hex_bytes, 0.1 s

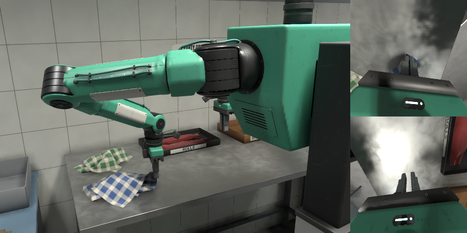R 212 415 1273, 1 100 -1, -44 1 90, 13. L -86 513 1024, 1 100 0, 24 0 -97, 2. Base. Camera 567, -1 27 96, 100 3 0

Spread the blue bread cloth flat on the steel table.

80B7F77F980283D7FFA308057F779E7F38387E5F65800800800
